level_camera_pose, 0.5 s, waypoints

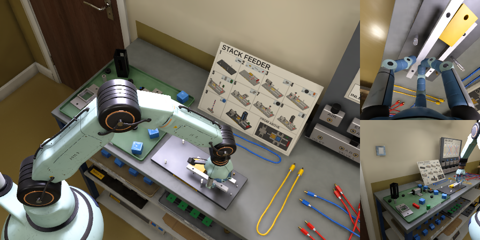R 121 1143 594, 0 100 0, 60 0 80, 7, tips 0 -17 147, 6 7 143, -5 7 144. Base. Camera 2104, 0 80 60, 100 1 0
R530786399500600500560500580007t500500500i500500500m500500500 B500500500

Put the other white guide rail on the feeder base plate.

R530780399500600500560500580005t500499500i501501500m499500500 B499500500
